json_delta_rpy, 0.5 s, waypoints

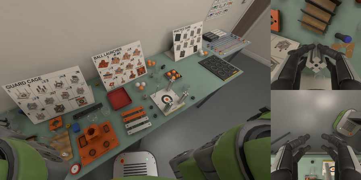R 229 -611 192, 0 0 -100, -47 88 0, 29, tips 19 -23 146, 18 23 147, -18 23 147, -18 -23 147. L 317 734 119, 0 0 -100, -65 76 0, 2, tips 19 10 145, 18 -9 146, -18 -8 146, -18 11 146. Base. Camera 105 -3 738, 58 -4 -81, -6 -100 0

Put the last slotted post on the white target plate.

{"right": {"position": {"x": -0.1, "y": -0.4, "z": -0.4}, "thumb": {"thumb_x": -0.7, "thumb_y": -0.6, "thumb_z": 0.6}, "middle": {"middle_x": 0.0, "middle_y": 0.4, "middle_z": -0.4}, "ring": {"ring_x": 0.0, "ring_y": 0.0, "ring_z": 0.6}}, "left": {"position": {"x": 6.7, "y": -10.1, "z": 71.0}, "rotation": {"roll": -0.3, "pitch": 0.0, "yaw": 0.5}, "grip": 0.00, "thumb": {"thumb_x": -1.5, "thumb_y": -20.1, "thumb_z": -11.8}, "index": {"index_x": 0.0, "index_y": 30.7, "index_z": -19.9}, "middle": {"middle_x": 0.0, "middle_y": 32.0, "middle_z": -20.2}, "ring": {"ring_x": 0.0, "ring_y": -32.3, "ring_z": -19.4}}, "base": {"forward": 0.0, "left": -0.1, "turn_left": 0.0}}
